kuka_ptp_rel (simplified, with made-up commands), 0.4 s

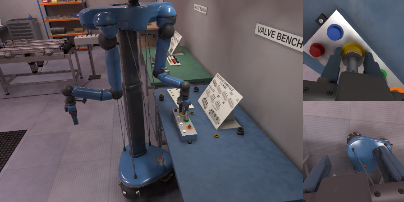R joints 97 -7 120 0 -113 0, 43 -513 153, 0 0 -100, -99 12 0, 94. L joints 4 -22 119 0 -98 100, 297 231 80, 0 -1 -100, 97 25 -1, 44. Torso joints 845. Base. Camera 1294 -594 959, -75 41 -52, 50 87 -3

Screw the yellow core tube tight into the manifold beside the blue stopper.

R: PTP_REL {A1 -0.09, A2 -0.03, A3 0.05, A4 -0.03, A5 0.00, A6 0.08}
L: PTP_REL {A1 0.03, A2 0.08, A3 -0.18, A4 0.01, A5 0.07, A6 0.03}
L: GRIP(0.0)
